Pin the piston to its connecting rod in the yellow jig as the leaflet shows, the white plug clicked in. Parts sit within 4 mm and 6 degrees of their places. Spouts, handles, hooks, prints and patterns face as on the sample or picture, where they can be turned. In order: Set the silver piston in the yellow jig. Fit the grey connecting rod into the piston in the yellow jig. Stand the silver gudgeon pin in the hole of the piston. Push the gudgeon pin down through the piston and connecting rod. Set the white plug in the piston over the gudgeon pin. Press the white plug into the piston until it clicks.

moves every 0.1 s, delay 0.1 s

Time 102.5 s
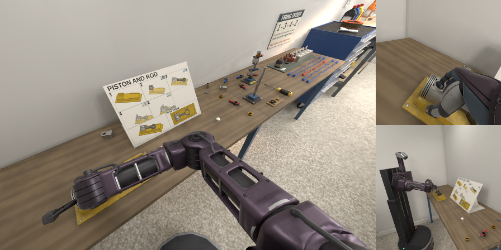C545 R413619286471593479438499578031t513510604i513571605m506537562r492534555l482533550e502580305

R500509500i499496500e502514494
R500507500i499496500
Ri499495500
hold
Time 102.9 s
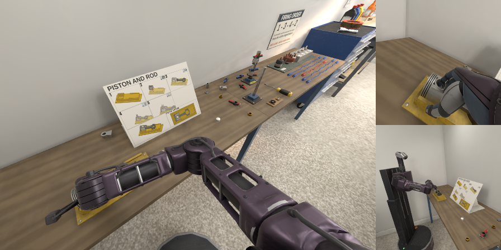C545 R412620286470593479438498578031t513510604i513570605m506537562r492534555l482533550e503584304

hold
R500502499i499495500
R500497499
R500487499i499494500
R500478500
R500476500i501502500e497483506
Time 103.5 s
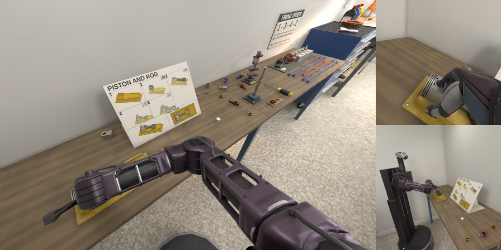C545 R413618286471593478438499579029t513510604i512566605m506537562r492534555l482533550e503583304

R500483499e497483506
R500491499i501503500
Ri500502500
R500499500
